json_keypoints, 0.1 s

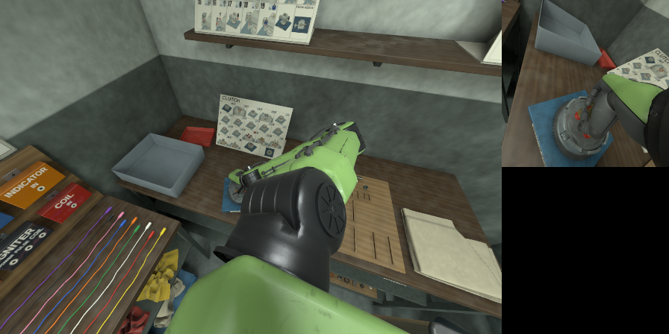R 300 -407 95, 1 -1 -100, 88 -47 2, 5, tips 18 33 106, 18 62 108, 6 43 73, -10 40 66. Base. Head -66 52. Camera 80 -69 766, 25 -56 -79, -91 -41 0
{"arm": {"points": [298.6, -406.0, 215.4, 289.5, -401.5, 95.1, 311.2, -413.3, 95.6], "thumb": [17.9, 32.7, 106.1], "index": [18.5, 61.8, 107.8], "middle": [5.8, 43.0, 73.5], "ring": [-9.9, 40.1, 65.8]}, "base": [0.0, 0.0, 0.000], "head": [-1.153, 0.909]}

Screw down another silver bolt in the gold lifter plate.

{"arm": {"points": [301.0, -405.7, 215.9, 288.2, -402.3, 96.0, 311.5, -411.0, 95.8], "thumb": [17.9, 32.8, 106.1], "index": [18.5, 61.5, 107.7], "middle": [5.8, 43.1, 73.7], "ring": [-9.9, 40.0, 65.5]}}
